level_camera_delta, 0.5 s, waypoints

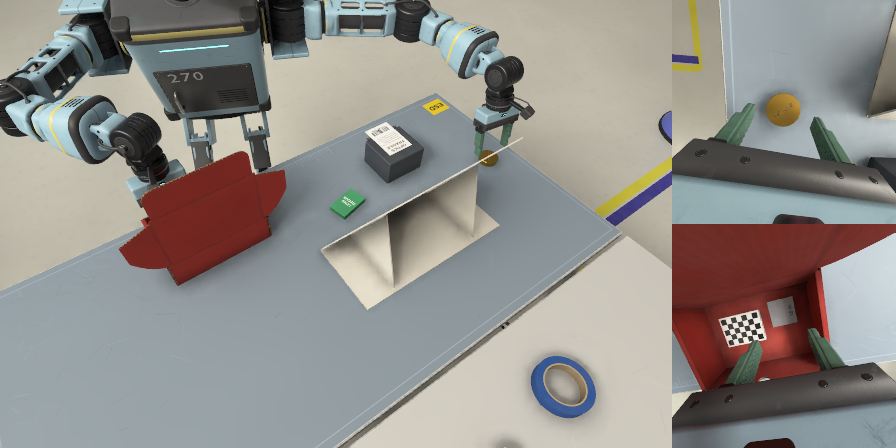R -354 759 598, 12 98 -16, -82 0 -58, 65. L 437 828 906, 9 98 -19, -90 0 -43, 78. Base. Camera 879, 0 80 61, 100 0 0

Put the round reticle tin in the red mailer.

R500500500 L502534495500500500500 B500500500
